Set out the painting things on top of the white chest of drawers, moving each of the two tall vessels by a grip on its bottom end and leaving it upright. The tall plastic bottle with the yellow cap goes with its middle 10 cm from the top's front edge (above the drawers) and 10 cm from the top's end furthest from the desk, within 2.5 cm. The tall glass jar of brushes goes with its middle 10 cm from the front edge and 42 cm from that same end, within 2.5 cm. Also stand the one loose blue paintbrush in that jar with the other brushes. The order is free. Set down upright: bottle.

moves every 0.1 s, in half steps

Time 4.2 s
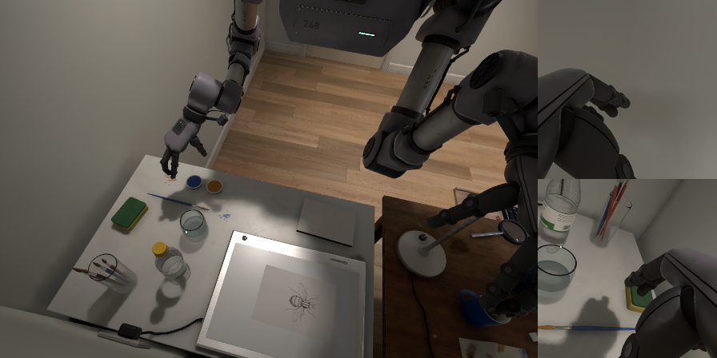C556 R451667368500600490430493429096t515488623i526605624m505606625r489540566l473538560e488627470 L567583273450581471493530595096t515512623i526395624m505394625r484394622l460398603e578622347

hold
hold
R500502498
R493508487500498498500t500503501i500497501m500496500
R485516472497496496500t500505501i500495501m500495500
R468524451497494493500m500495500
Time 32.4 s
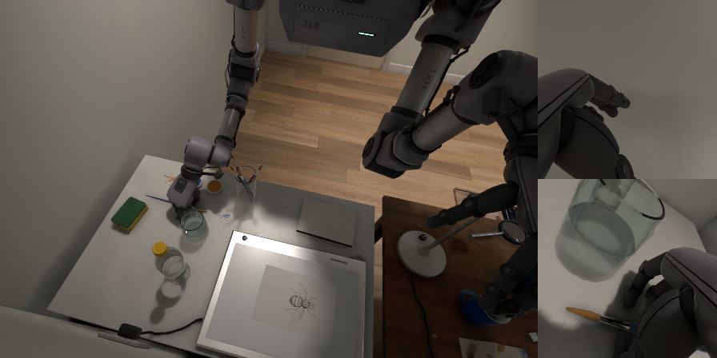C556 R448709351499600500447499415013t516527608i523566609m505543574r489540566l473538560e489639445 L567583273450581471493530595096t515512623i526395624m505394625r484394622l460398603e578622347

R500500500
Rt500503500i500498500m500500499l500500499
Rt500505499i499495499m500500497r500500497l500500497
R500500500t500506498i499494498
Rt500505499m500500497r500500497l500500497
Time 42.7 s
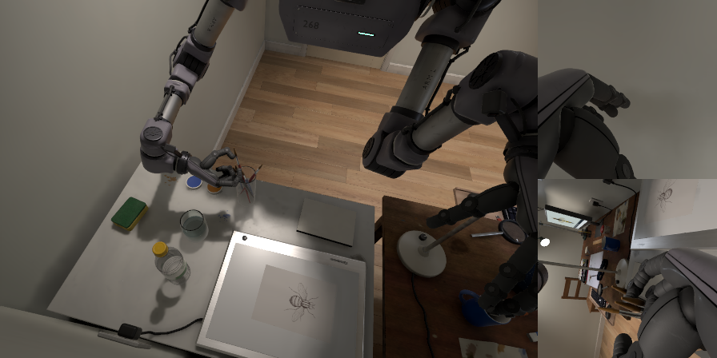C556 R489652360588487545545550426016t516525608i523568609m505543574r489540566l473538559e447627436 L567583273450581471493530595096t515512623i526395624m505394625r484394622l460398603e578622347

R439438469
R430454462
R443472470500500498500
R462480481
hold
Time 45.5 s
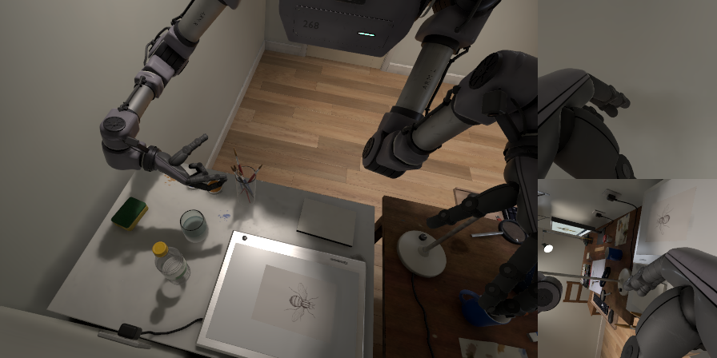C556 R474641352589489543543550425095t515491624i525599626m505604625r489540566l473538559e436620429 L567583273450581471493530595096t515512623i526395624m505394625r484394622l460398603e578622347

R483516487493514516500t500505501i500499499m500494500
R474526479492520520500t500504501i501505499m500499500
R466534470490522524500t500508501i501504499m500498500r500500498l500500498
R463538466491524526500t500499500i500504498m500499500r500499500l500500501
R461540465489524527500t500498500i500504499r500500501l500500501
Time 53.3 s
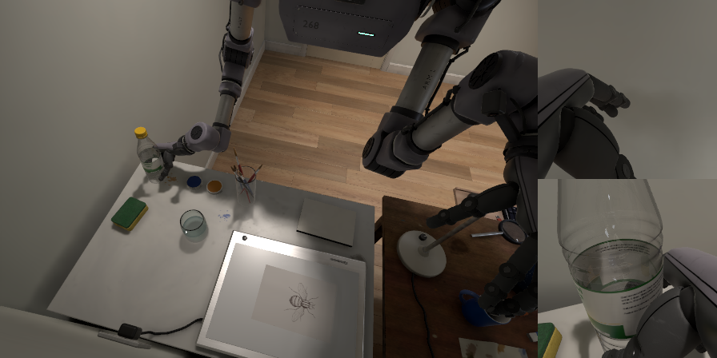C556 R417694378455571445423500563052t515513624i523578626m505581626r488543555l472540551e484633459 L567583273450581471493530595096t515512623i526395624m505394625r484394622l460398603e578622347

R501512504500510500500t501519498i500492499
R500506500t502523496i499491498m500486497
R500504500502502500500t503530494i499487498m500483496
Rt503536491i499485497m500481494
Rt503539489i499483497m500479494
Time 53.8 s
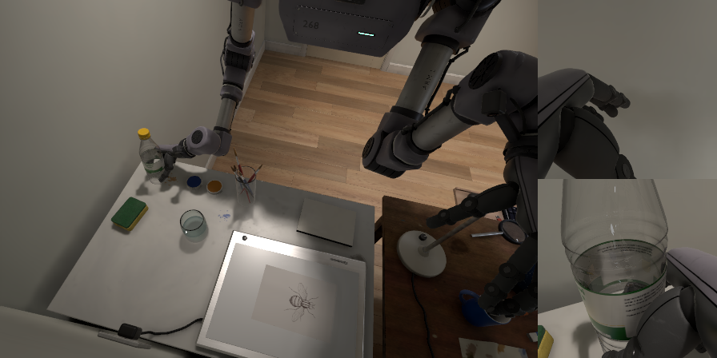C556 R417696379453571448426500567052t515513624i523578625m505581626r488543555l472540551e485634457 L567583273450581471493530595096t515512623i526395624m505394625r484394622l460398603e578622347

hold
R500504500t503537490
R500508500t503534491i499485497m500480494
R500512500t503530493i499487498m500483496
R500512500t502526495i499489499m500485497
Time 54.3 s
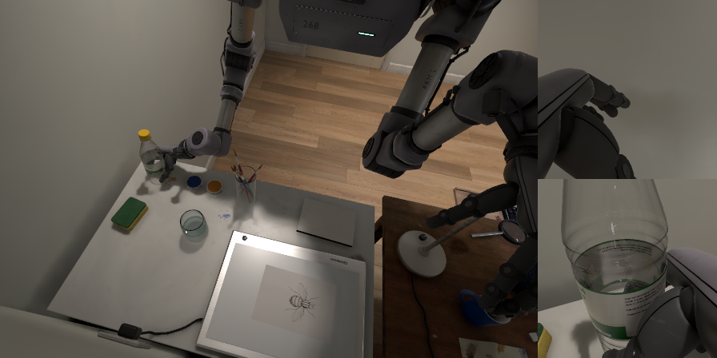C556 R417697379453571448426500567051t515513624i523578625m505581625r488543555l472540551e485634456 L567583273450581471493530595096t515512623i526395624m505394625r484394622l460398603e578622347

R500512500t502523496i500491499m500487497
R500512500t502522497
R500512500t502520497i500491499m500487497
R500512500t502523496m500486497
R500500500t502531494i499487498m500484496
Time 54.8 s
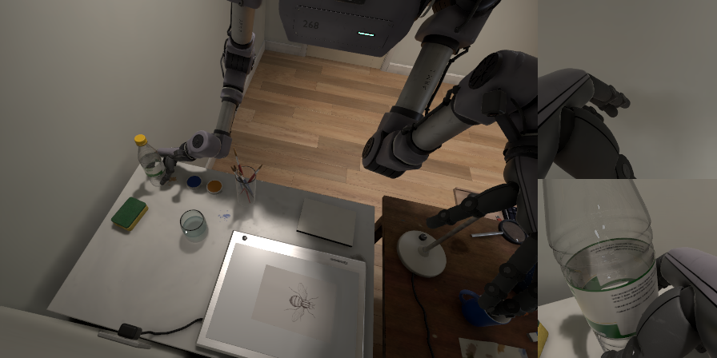C556 R417700379453571448426500567052t516512624i523578625m505581625r488543555l472540551e485635455 L567583273450581471493530595096t515512623i526395624m505394625r484394622l460398603e578622347

Rt502536491i499485497m500481495
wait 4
Rt501531493i499487498m500483496
Rt500514498i500494499m500492498
Rt501500500i500501500m500500501
Rt501500500m500501500
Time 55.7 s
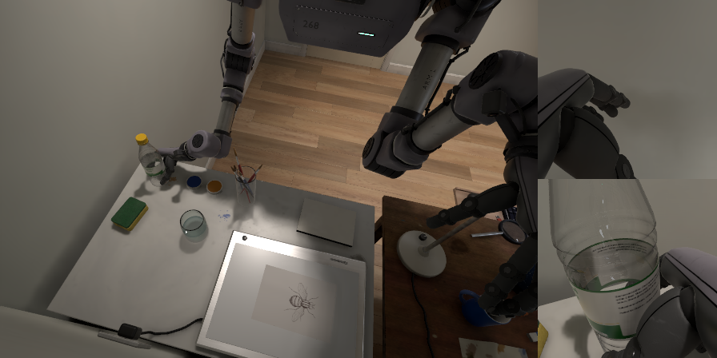C556 R417700379453571448426500567053t515512624i523578625m505581625r488543555l472540551e485635455 L567583273450581471493530595096t515512623i526395624m505394625r484394622l460398603e578622347

Rt500501500
Rt500501500i500501500m500500499
Rt499500500i500501500m500501500
Rt500495500i500505500m500505500r500499502l500499501
Rt499492500i501509500m500509500r500498505l500499504
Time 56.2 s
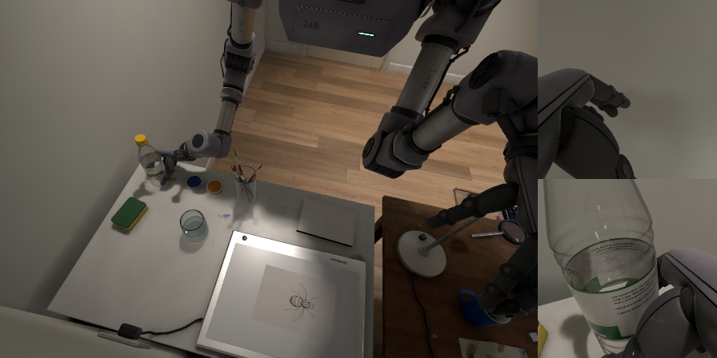C556 R417700379453571448426500567058t516509624i524581625m505584625r488543555l472540551e485635455 L567583273450581471493530595096t515512623i526395624m505394625r484394622l460398603e578622347

Rt499491500i501511500m500511500r500497506l501498505
Rt500492500i501510500m500510500r500498507l500498505
Rt500492500i501509500m500509500r500499505l500499504
Rl500500503
Ri500503500m500502500r500500502
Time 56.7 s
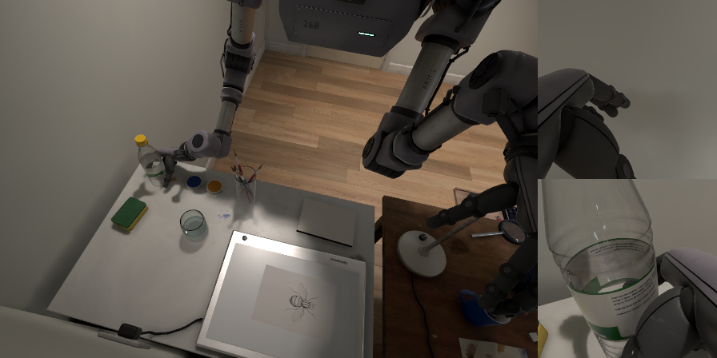C556 R417700379453571448426500567088t515496625i525597625m505600625r489540565l473538558e485635455 L567583273450581471493530595096t515512623i526395624m505394625r484394622l460398603e578622347

R500500502m500499500l500500501
R505498505
R508494509
R521480525505498495500
R533466547511498492500
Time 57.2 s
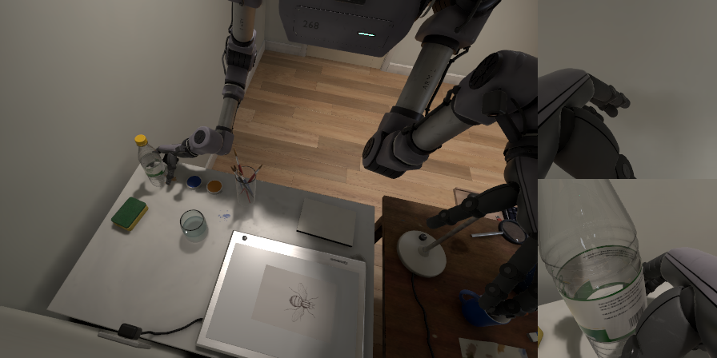C556 R420697382455573449425500567090t515494624i525599626m505600625r489540566l473538559e486633458 L567582273450581471493530595096t515512623i526395624m505394625r484394622l460398603e578622347

R546446560508500490500
R550430558501502494500
R552418551494502501500
R550422548490502510500
R542438539490500512500
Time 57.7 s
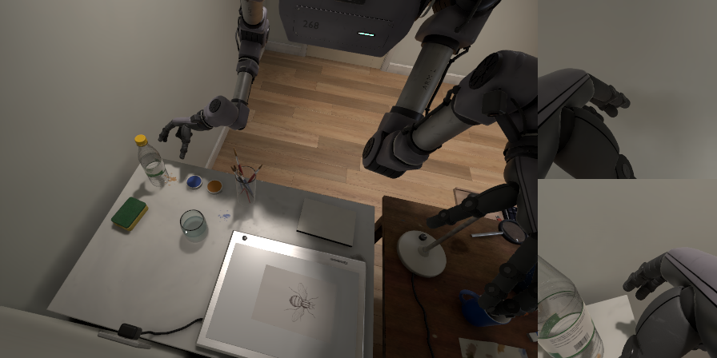C556 R431681395455573449426501567090t515494625i525599626m505600625r489540566l473538559e496623475 L567583273450581471493530595096t515512623i526395624m505394625r484394622l460398603e578622347

R530460529
R515480515500498502500
hold
hold
R500500500
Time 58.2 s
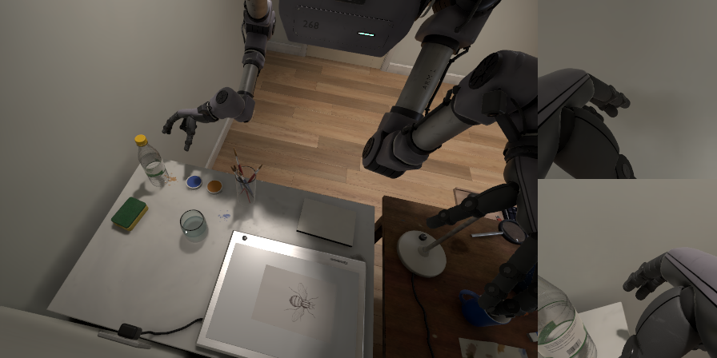C556 R435675399453571448426500567090t515494625i525599626m505600625r489540566l473538559e501618480 L567583273450581471493530595096t515512623i526395624m505394625r484394622l460398603e578622347

hold
hold
hold
hold
hold
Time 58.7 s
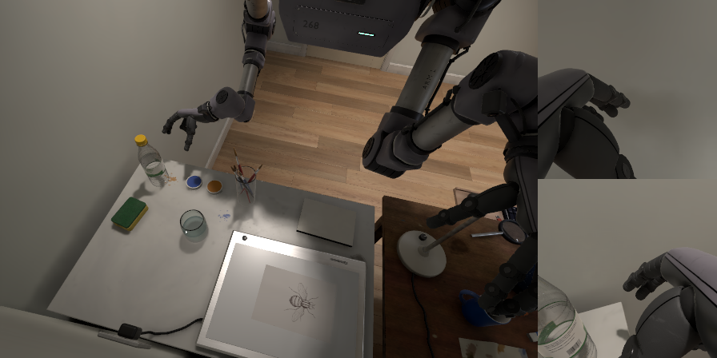C556 R435675400453571448426500567090t515494625i525599626m505600625r489540566l473538559e501618480 L567583273450581471493530595096t515512623i526395624m505394625r484394622l460398603e578622347

done
